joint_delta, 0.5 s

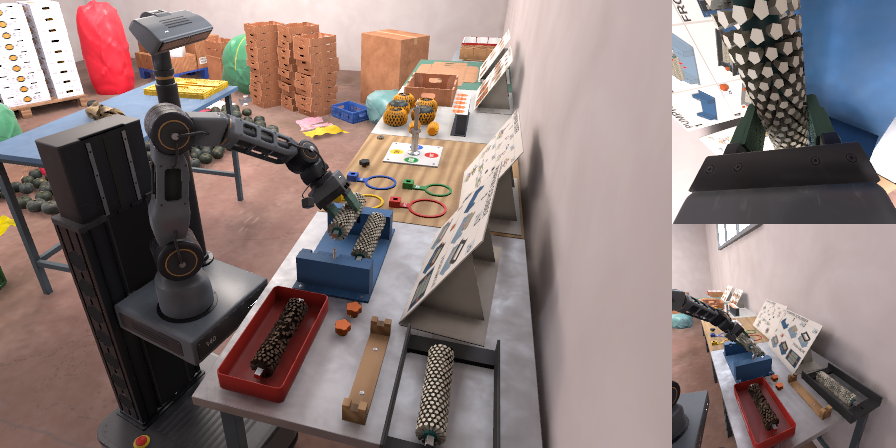R joints -58 1 118 -49 42 -14, 371 322 144, 66 11 -74, -71 -21 -67, 51. Torso joints 335. Base. Camera 906 -654 757, -44 74 -51, 87 50 -1

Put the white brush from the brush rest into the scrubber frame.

R498531530444462575490
